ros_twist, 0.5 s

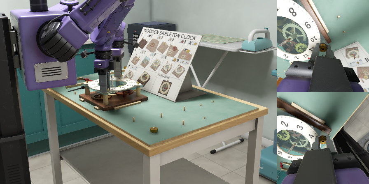R 270 -28 95, 0 0 -100, -61 -80 0, 24. L 395 161 96, 0 0 -100, 51 86 0, 24. Base. Camera -139 -1334 501, 37 88 -30, 92 -40 -2

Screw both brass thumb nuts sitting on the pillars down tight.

right_twist: {linear: {x: 0.000, y: 0.000, z: 0.000}, angular: {x: 0.00, y: 0.00, z: 0.00}}
right_gripper: {position: 0.039}
left_twist: {linear: {x: 0.000, y: 0.002, z: 0.000}, angular: {x: 0.00, y: 0.00, z: -0.01}}
left_gripper: {position: 0.045}
cmd_vel: {linear: {x: 0.000, y: 0.000}, angular: {z: 0.000}}
